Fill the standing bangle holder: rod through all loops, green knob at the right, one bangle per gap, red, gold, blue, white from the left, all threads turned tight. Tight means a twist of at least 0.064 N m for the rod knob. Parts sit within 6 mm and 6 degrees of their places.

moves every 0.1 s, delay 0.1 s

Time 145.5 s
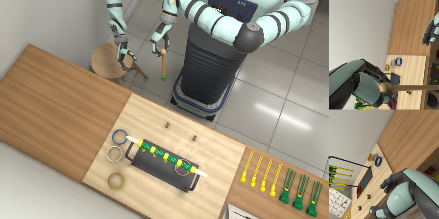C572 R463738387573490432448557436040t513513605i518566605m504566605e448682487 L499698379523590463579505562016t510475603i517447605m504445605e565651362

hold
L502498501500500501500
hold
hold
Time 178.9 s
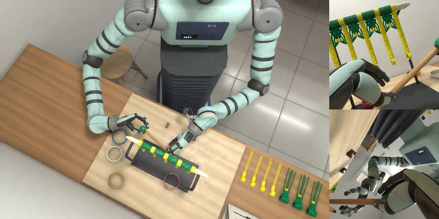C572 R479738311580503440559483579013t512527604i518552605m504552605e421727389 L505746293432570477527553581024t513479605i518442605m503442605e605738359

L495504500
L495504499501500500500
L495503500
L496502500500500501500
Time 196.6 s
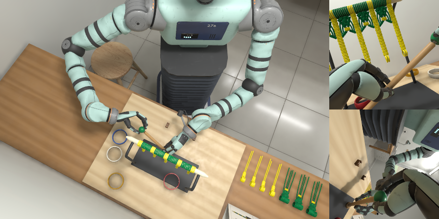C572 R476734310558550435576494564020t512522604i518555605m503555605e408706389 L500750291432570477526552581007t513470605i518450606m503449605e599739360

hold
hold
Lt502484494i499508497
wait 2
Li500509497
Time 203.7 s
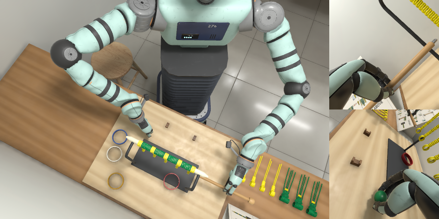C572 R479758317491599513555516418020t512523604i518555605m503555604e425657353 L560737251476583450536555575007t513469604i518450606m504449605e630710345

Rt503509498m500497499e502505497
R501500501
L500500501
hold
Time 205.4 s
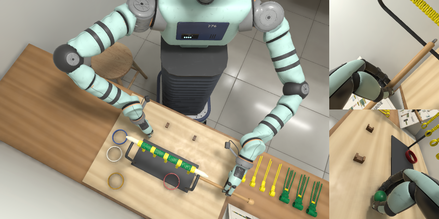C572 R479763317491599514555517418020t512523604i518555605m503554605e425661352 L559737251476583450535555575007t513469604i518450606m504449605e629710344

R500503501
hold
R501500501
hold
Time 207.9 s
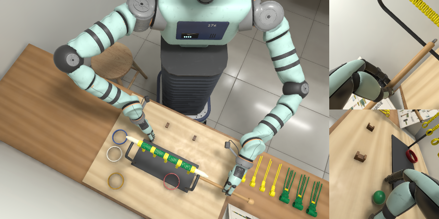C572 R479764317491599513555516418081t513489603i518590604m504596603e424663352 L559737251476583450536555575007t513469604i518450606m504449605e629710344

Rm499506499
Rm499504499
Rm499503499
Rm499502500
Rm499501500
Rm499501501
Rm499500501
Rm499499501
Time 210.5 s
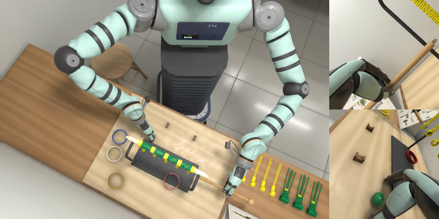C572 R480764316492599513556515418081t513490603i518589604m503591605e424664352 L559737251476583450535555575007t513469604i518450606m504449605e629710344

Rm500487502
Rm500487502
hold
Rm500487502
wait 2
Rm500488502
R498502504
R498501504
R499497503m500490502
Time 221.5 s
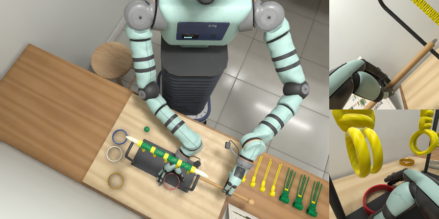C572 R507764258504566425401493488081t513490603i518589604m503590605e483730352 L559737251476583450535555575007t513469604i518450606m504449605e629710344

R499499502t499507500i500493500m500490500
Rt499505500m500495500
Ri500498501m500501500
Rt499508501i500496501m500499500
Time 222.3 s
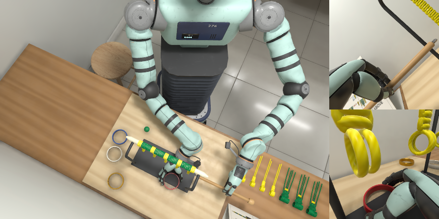C572 R507763259504566425401493488065t513501605i518578605m503580605e483730352 L559737251476583450535555575007t513469604i518450606m504449605e629710344

R499489508
R499487515t501512500i499492500
R500488525e485509508
R501489533e483511511
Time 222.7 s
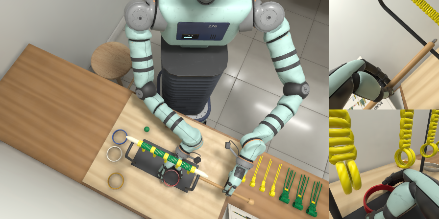C572 R507759263504566425401493488065t513501604i518578606m503580605e480731353 L559737251476583450535555575007t513469604i518450606m504449605e629710344

R503490538499501499500e486513515
R504491539499501498500e489513516
R505493533498501495500e492511515
R505493524496501491500e495509513
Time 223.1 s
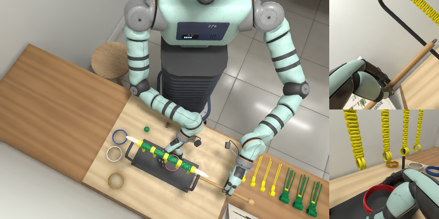C572 R508756277505565424401495489065t513501604i518578605m503580605e473737360 L559737251476583450535555575007t513469604i518450606m504449605e629710344

R505493514495501488500e496506509
R504494506494501486500
R504494503493502484500
R504493503493502484500
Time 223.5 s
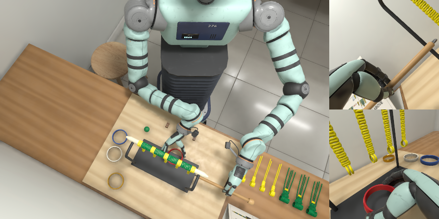C572 R511754284515558420401511490065t513501604i518578605m503580605e470741365 L559737251476583450535555575007t513469604i518450606m504449605e629710344

R505493502493501484500
R505493502493501484500
R504493502493501484500
R504494502493501484500e493501504
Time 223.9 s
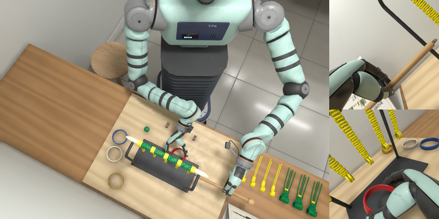C572 R514750284527542413408537489065t513501604i518578605m503580605e470743368 L559737251476583450535555575007t513469604i518450606m504449605e629710344

R505494502493501484500e492500502
R505494502493501484500e493501502
R505493502493501484500e496503505
R504493502493501484500
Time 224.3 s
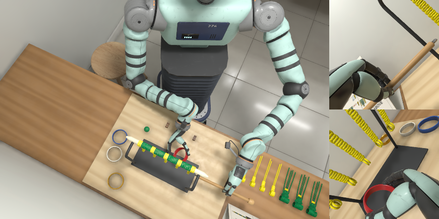C572 R517748285534525409419557486065t513501604i518578605m503580605e467744370 L559737251476583450535555575007t513469604i518450606m504449605e629710344

R505493502493501484500
R505494502493501484500
R505494502493501484500
R506494502493501484500e496501504
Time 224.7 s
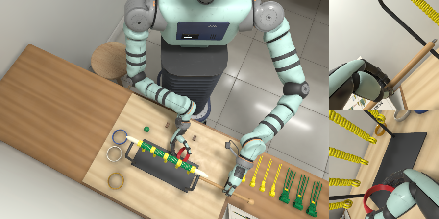C572 R519745285536507407435574480065t513501604i518578605m503580605e467746375 L559737251476583450535555575007t513469604i518450606m504449605e629710344

R506494502493501484500e492498499
R505494502493501484500e497501503
R505494502493501484500
R506494502493501485500
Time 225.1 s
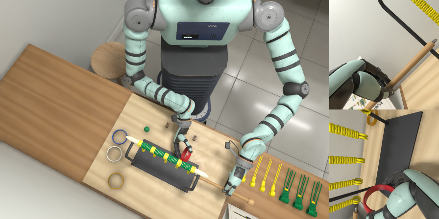C572 R522742285534488407455585473065t513501604i518578605m503580605e466747377 L559737251476583450535555575007t513469604i518450606m504449605e629710344

R505494501494501486500e499500501
R504495501495500488500e494497496
R503496501496500492500e496498497
R501497501498500495500
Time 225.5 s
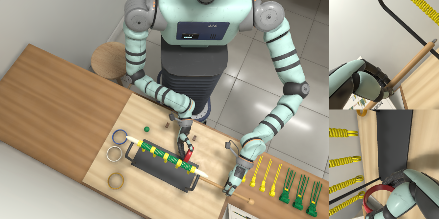C572 R524740285529474408472590466065t513501604i518578605m503580605e466748378 L559737251476583450535555575007t513469604i518450606m504449605e629710344

hold
hold
R499498500 L498498502
R498498497 L496498503500501500500
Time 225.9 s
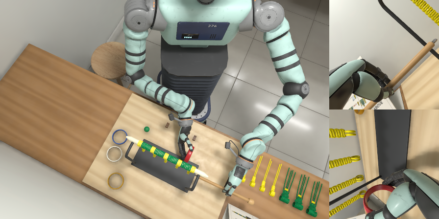C572 R524740285528473408475590465065t513501604i518578605m503580605e466748378 L559737251476583450535555575007t513469604i518450606m504449605e629710344

R495497492 L493498504
R493497487 L491498505499501500500
R491498483 L489498506
R489498481 L488498506500501500500
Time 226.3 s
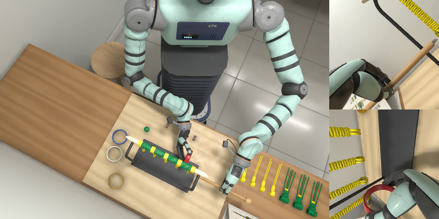C572 R522739282528473408475590465065t513501604i518578605m503580605e465746376 L557737252475583450536556575007t513469604i518450606m504449605e628711344

R489498480 L488498507
R490499482 L488498507
R492499488 L487498507
R496500494 L487498508
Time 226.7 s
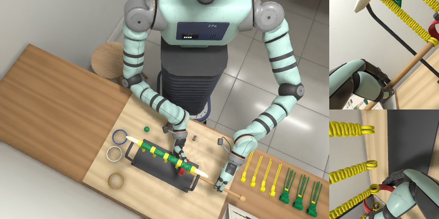C572 R517739272528473408475590465065t513501604i518578605m503580605e463744371 L551737255475583450537556574007t513469604i518450606m504449605e626713344

R498500498 L488498508
L488498507
R500500501 L487498507
R500501501 L487498507
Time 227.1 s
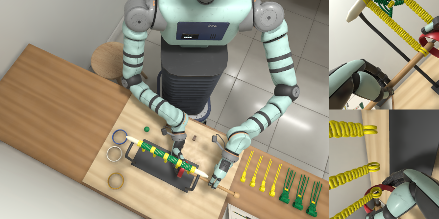C572 R517740271529473408475590465065t513501604i518578605m503580605e463743370 L546737257475583450537556574007t513469604i518450606m504449605e623715344

R500501501 L488498507
R500501501 L489498507
R500501501 L492498505
R500502502 L495499504
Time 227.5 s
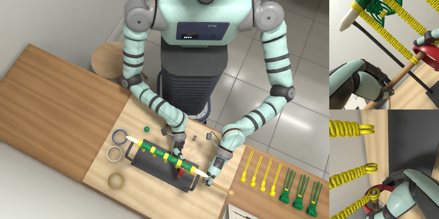C572 R517741270528473408475590465065t513501604i518578605m503580605e463743371 L540736260475583450537556574007t513469604i518450606m504449605e619717344

R500503502
R500503501 L499498502
R500502501
R500501501
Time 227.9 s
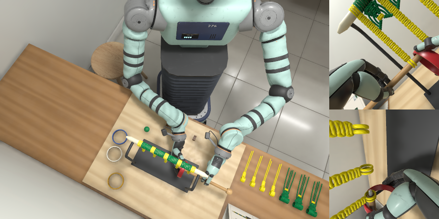C572 R517743271528473408475590465065t513501604i518578605m503580605e463744371 L539736261475583450537556574007t513469604i518450606m504449605e618718344

hold
hold
Rt502512501
hold
Rt501509500i499494500m500496500
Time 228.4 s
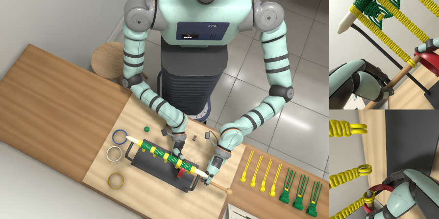C572 R517744271529473408475590465065t513501604i518578605m503580605e463744371 L539736261475583450537556574007t513469604i518450606m504449605e618718344

Rt499503500i500498500m500499500
Rt499500500i500501500m500501500
Rt499499500i500501500m500502500
Rt499498500i500502500m500502500
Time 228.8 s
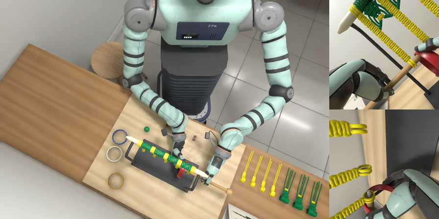C572 R517744271529473408475590465067t514500604i517579605m503580605e463744371 L539736261475583450537556574007t513469604i518450606m504449605e618718344

Rt500498500i500502500m500503500
Rt500494500i500505500m500505500
Rt500491499i500508499m500507500
Ri500507499
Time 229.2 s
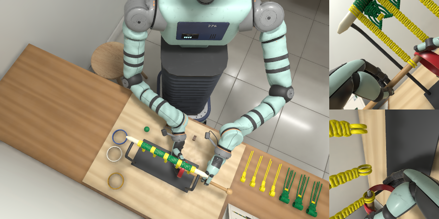C572 R517744271529473408475590465072t513498604i517581605m503583605e463744371 L539736261475583450537556574007t513469604i518450606m504449605e618718344

hold
hold
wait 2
R501499504t499500500
R502500508
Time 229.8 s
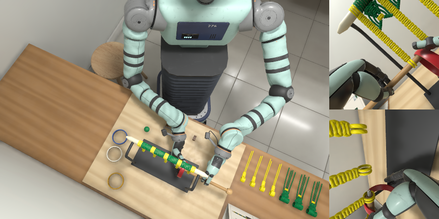C572 R517744271529473408475590465081t513489603i518589604m503589605e463744371 L539736261475583450537556574007t513469604i518450606m504449605e618718344

R503501515
R505501521
R504499529
R501496534499499501500
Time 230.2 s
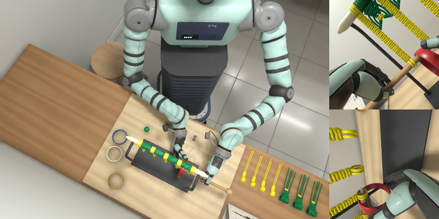C572 R518745277529473408475590466081t513489603i518589604m503589605e464746376 L539736261475583450537556574007t513469604i518450606m504449605e618718344

R494495534498498504500
R485495532498496506500
R474496527497494509500
R466498522496492512500
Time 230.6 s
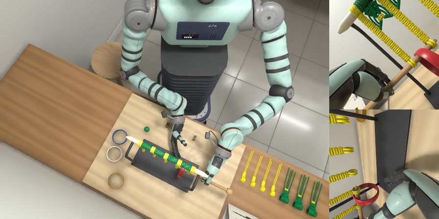C572 R516743291533473410471588463081t513489603i518589604m503589605e457749386 L539736261475583450537556574007t513469604i518450606m504449605e618718344

R463499519496491514500
R462499518496490515500
R461499517496490515500
R461500517496491515500
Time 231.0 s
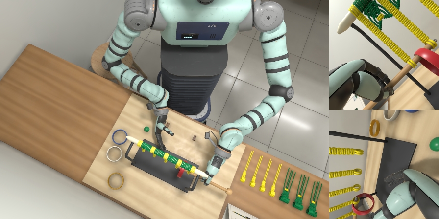C572 R503743299548476415461581456081t513489603i518589604m503589605e435741394 L539736261475583450537556574007t513469604i518450606m504449605e618718344

R461500517496491515500
R462499517496490514500
R462499517497490514500
R463499518497491515500
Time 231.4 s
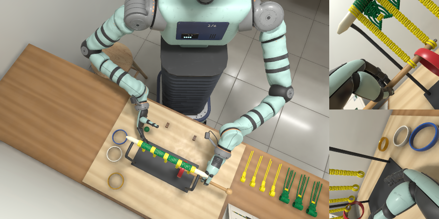C572 R486744306564485425451568445081t513489603i518589604m503589605e416725403 L539736261475583450537556574007t513469604i518450606m504449605e618718344

R463498517496491515500
R463499516496490514500
R465500513496490514500
R468500507496491515500
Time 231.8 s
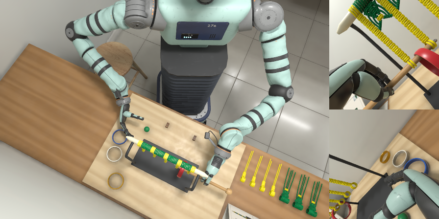C572 R467745315578499438447551433081t513489603i518589604m503589605e406708413 L539736261475583450537556574007t513469604i518450606m504449605e618718344

R473500496496491515500
R479502485496491514500 L501499500
R485503473497491514500 L501499500
R489503464497491515500
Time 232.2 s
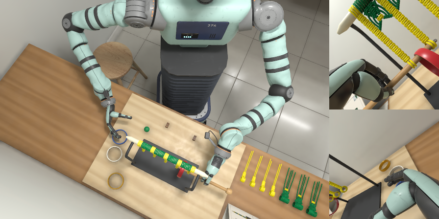C572 R456746315584512448447537424081t513489603i518589604m503589605e405705417 L539736261475583450537556574007t513469604i518450606m504449605e618718344

R491503461496491515500
R491503461496491515500
R491502461497491515500
R492503461497491515500
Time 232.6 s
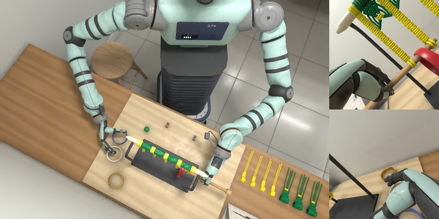C572 R450749297587530461454520413081t512489603i518589604m503589605e407709403 L539737260475583450537555574007t513469604i518450606m504449605e618718344

R492503460497491516500
R492504460497491516500
R492503460496491516500
R492503461496491515500
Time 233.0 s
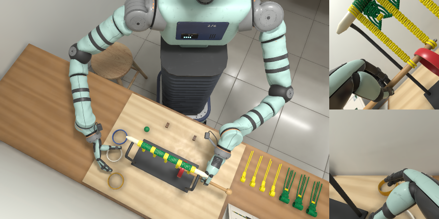C572 R447752282584546471463508407081t512489603i518589604m503589605e413715385 L539736261475583450537556574007t513469604i518450606m504449605e618718344

R493502465497493514500
R495502471497494512500
R497501480498495509500
R499499488499497506500
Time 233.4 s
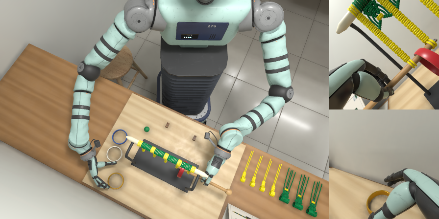C572 R443754265576561479476496403081t512489603i518589604m503589605e424716368 L539737260475583450537556574007t513469604i518450606m504449605e618718344

R501498494
R501498499
hold
hold
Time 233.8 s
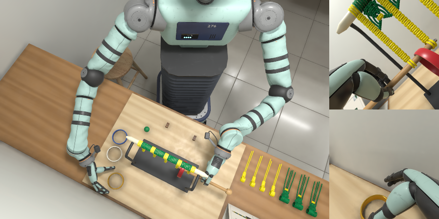C572 R442755260573566481480494402081t512489603i518589604m503589605e427715363 L539736261475583450537556574007t513469604i518450606m504449605e618718344

hold
hold
R502498501
R503498502
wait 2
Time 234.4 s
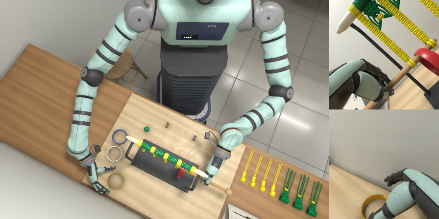C572 R442755260572566481480494402081t512489603i518589604m503589605e427715363 L539737260475583450537556574007t513469604i518450606m504449605e618718344

R501497501
hold
R502499501
R503502500
R505505500
R507508499499500500500
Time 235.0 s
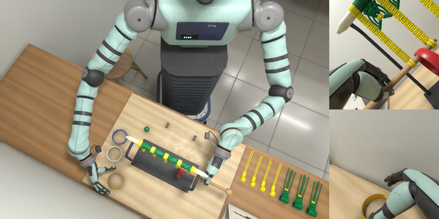C572 R443756260572566481480493402081t512489603i518589604m503589605e427715362 L539736261475583450537556574007t513469604i518450606m504449605e618718344

R506511499
R506512499
R504511500
R503508501
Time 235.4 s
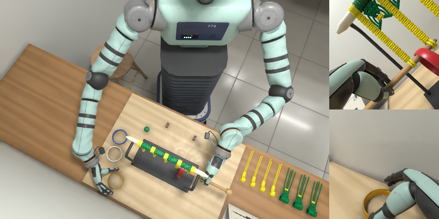C572 R445762259573566480480493402081t512489603i518589604m503589605e431718361 L539737260475583450537556574007t513469604i518450606m504449605e618718344

R502505501
R501503501
hold
R501499502m500501500
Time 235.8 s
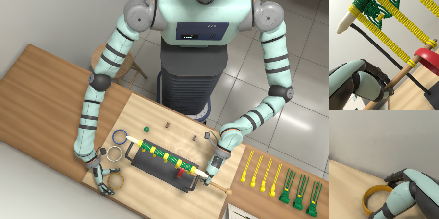C572 R445765259573566480480493402081t512489603i518589604m503589605e434719359 L539736261475583450537556574007t513469604i518450606m504449605e618718344

hold
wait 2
Rt500505501i500491501m500495500
Rt500511501i500486501m500489500
Rt500508501i500493501m500488500
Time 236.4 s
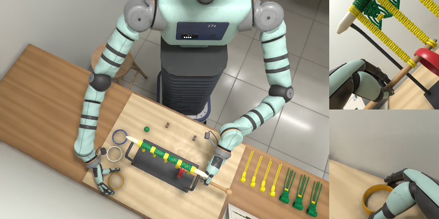C572 R445765259572566480480492402081t513490603i517587605m504589605e434719359 L539736261475583450537556574007t513469604i518450606m504449605e618718344

Rt499506500i500495500m499490500
Rt499501500i501500500m499495500
Rt499501500i500501500m499499500
Rt500506501i500499500m499499500
Rt500510501i500495500m499497500
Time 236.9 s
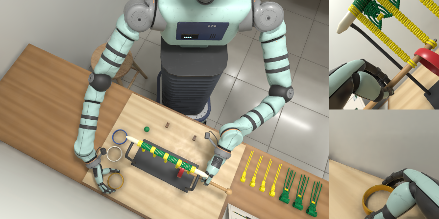C572 R446765259573566480480492402068t513499604i518579605m504581605e434719359 L539736261475583450537556574007t513469604i518450606m504449605e618718344

Rt500513501i500493500m499496500
Ri500493501m499495500
R501498501t500512500i499492501m499494500
R501495502
R499489503
R497482503e489492504
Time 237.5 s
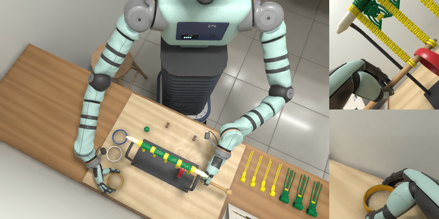C572 R445764259572566480480493402065t513501604i517578605m503580605e433719359 L539737260475583450537556574007t513469604i518450606m504449605e618718344

R497479507500501498500
R496477514501503496500
R495479521502505493500
R496482529502506489500
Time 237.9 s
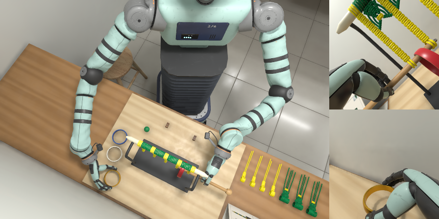C572 R443756263574563478476495403065t513501604i517578605m503579605e425716365 L539737260475583450537556574007t513469604i518450606m504449605e618718344

R498485535502508486500
R500488538503509485500
R501489539503509485500
R502490539503509484500
